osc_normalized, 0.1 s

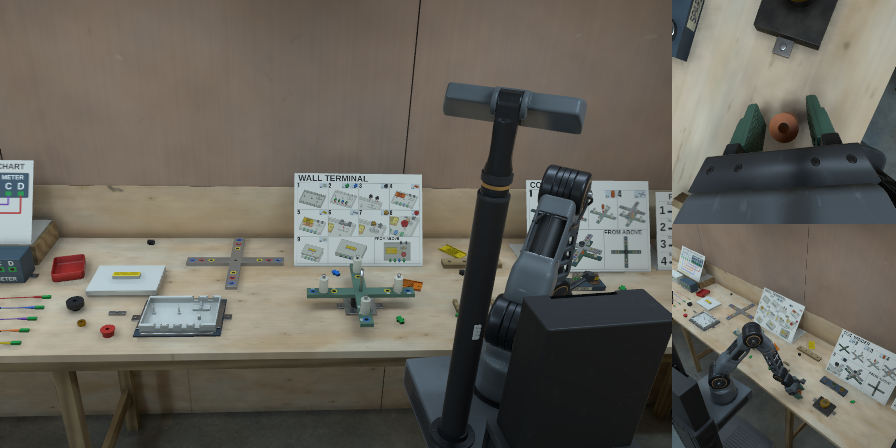R 353 -332 34, 26 -59 -77, -92 -40 0, 52. Base. Camera -862 573 978, 88 -16 -45, -17 -99 4

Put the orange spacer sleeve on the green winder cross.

[0.000, 0.000, 0.000, 0.000, 0.000, 0.000, 0.62, 0.000, 0.000, 0.000]
